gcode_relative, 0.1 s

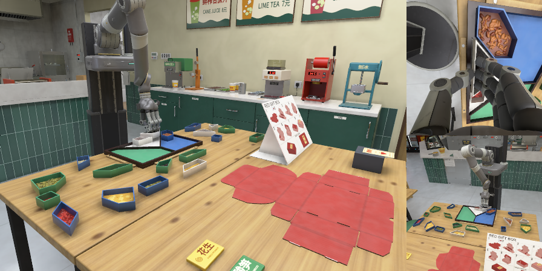R 317 127 69, 15 6 -99, 93 33 16, 0, tips 0 -11 175, 30 10 178, 0 9 178, -30 9 178. Base. Camera 1636 -419 448, -79 54 -28, 56 83 2

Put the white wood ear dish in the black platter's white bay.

G91 G1 X-0.3 Y0.2 Z-4.0 A0.0 B0.0 C0.0 S0.3
